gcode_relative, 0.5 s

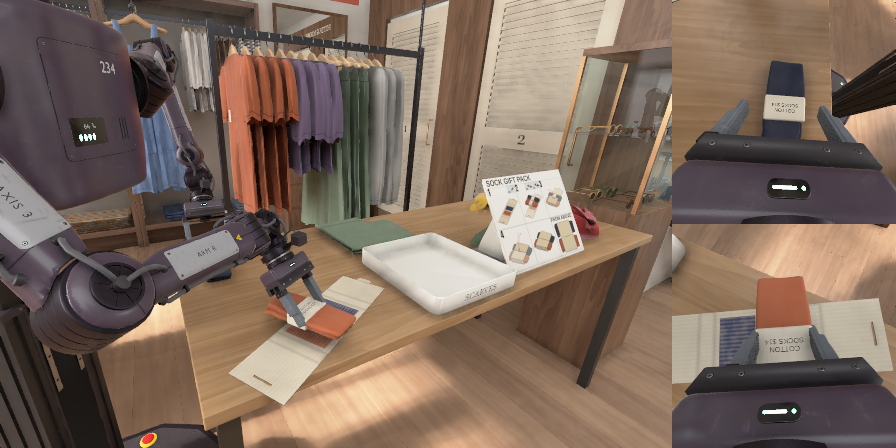R 459 58 54, 54 -29 -79, -48 -88 0, 66. L 123 363 83, 33 -56 -76, -86 -50 0, 100. Base. Camera 522 -526 465, -2 94 -34, 100 3 2

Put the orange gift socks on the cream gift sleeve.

T1 G91 G1 X0.6 Y-0.6 Z-0.2 A0.0 B0.0 C0.0 S57.7
T2 G91 G1 X-3.3 Y-1.6 Z-26.3 A0.2 B0.1 C0.4 S100.0
